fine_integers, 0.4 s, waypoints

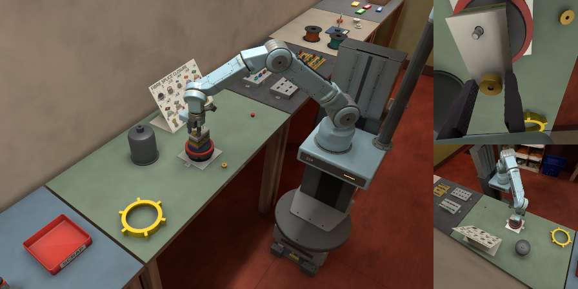R 473 -446 148, 0 0 -100, -9 100 0, 35. Camera 1303 264 1040, -61 -45 -66, -60 80 0
47301,-44606,14797,1487,-31380,-44,3514

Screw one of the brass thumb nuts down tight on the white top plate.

46000,-45359,14870,14830,-27674,-18,3514
